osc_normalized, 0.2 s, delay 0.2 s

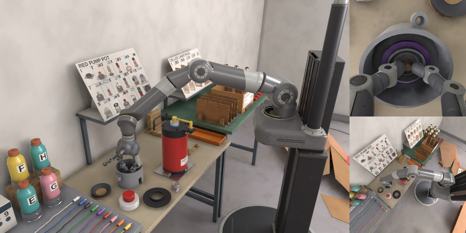R 757 176 79, 6 -1 -100, 98 -20 7, 10, tips 0 -17 175, 30 120 161, 0 16 178, -30 116 164. Base. Camera 287 1308 930, 18 -89 -42, -98 -20 -1

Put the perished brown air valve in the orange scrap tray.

[-0.003, 0.000, 0.131, 0.000, 0.000, 0.000, 0.91, 0.000, 0.000, 0.000, 0.000, 0.000, 0.000, 0.000, 0.000, 0.000, 0.000, 0.000, 0.000, 0.000, 0.000, 0.000]
